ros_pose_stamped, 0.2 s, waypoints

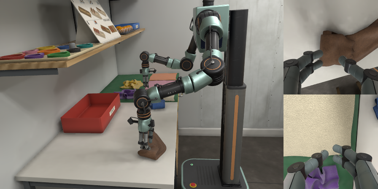R 485 -240 104, 0 0 -100, 1 100 0, 8, tips 0 -13 145, 12 12 147, -12 11 146. L 368 558 68, -4 -13 -99, -26 -96 14, 31, tips 0 25 145, 12 -23 146, -12 -24 146. Base. Camera 207 1479 630, 17 -93 -32, -98 -16 -7
right_pose: {position: {x: 0.4848, y: -0.2400, z: 0.1044}, orientation: {x: 0.005, y: 1.000, z: -0.001, w: 0.001}}
right_gripper: {position: 0.0076}
right_thumb: {thumb_x: 0.0000, thumb_y: -0.0130, thumb_z: 0.1455}
right_index: {index_x: 0.0115, index_y: 0.0120, index_z: 0.1470}
right_middle: {middle_x: -0.0115, middle_y: 0.0114, middle_z: 0.1463}
left_pose: {position: {x: 0.3679, y: 0.5576, z: 0.0684}, orientation: {x: 0.989, y: -0.133, z: -0.009, w: 0.068}}
left_gripper: {position: 0.0311}
left_thumb: {thumb_x: 0.0000, thumb_y: 0.0246, thumb_z: 0.1451}
left_index: {index_x: 0.0115, index_y: -0.0235, index_z: 0.1465}
left_middle: {middle_x: -0.0115, middle_y: -0.0237, middle_z: 0.1464}
base: {forward: 0.0000, left: 0.0000, turn_left: 0.000}

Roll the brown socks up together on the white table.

right_pose: {position: {x: 0.4848, y: -0.2403, z: 0.1042}, orientation: {x: 0.006, y: 1.000, z: 0.000, w: 0.001}}
right_gripper: {position: 0.0075}
right_thumb: {thumb_x: 0.0000, thumb_y: -0.0137, thumb_z: 0.1463}
right_index: {index_x: 0.0115, index_y: 0.0124, index_z: 0.1464}
right_middle: {middle_x: -0.0115, middle_y: 0.0110, middle_z: 0.1461}
left_pose: {position: {x: 0.3699, y: 0.5651, z: 0.0506}, orientation: {x: 0.986, y: -0.152, z: -0.012, w: 0.067}}
left_gripper: {position: 0.0313}
left_thumb: {thumb_x: 0.0000, thumb_y: 0.0247, thumb_z: 0.1451}
left_index: {index_x: 0.0115, index_y: -0.0236, index_z: 0.1464}
left_middle: {middle_x: -0.0115, middle_y: -0.0238, middle_z: 0.1463}
